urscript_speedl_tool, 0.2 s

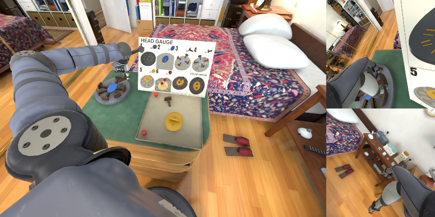R 476 259 163, 0 100 0, 97 0 23, 96, tips 15 -12 123, 21 106 124, 4 106 125, -13 107 122, -28 104 102. L -229 467 650, 0 100 -1, 60 -1 -80, 24, tips 15 -19 124, 14 -71 126, 7 -45 63, -10 -43 56, -22 -41 51. Base. Camera 553, 0 77 64, 100 0 0

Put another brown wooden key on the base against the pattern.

speedl(in_tool([0.000, 0.000, 0.000, 0.00, 0.00, 0.00]), a=5) # right
rq_move(0) # right
set_thumb([0.000, 0.000, 0.000]) # right
set_index([0.000, 0.000, 0.000]) # right
set_middle([0.000, 0.000, 0.000]) # right
set_ring([0.000, 0.000, 0.000]) # right
set_little([0.000, 0.000, 0.000]) # right
speedl(in_tool([-0.009, -0.048, 0.092, 0.00, 0.00, 0.12]), a=5) # left
rq_move(233) # left
set_thumb([0.000, 0.000, 0.000]) # left
set_index([0.000, 0.000, 0.000]) # left
set_middle([0.000, 0.000, 0.000]) # left
set_ring([0.000, 0.000, 0.000]) # left
set_little([0.000, 0.000, 0.000]) # left
set_base([0.000, 0.000, 0.00])
